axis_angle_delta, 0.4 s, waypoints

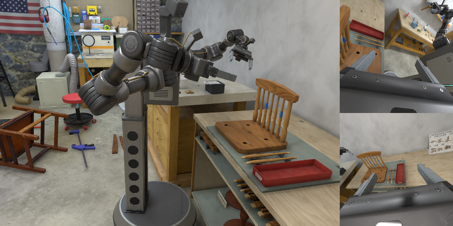R 266 -581 513, 87 39 -30, 41 -91 -1, 110. L 475 88 431, -15 -87 -46, -93 -3 37, 110. Base. Camera 143 -1373 680, -4 93 -36, 100 5 2

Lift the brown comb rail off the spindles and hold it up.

right position: -0.2 -0.2 0.0; rotation: 0.67 -0.16 -0.72 0.1
left position: 0.0 -0.2 0.0; rotation: 0.77 0.49 -0.40 0.1
base: 0.0 0.0 1.4
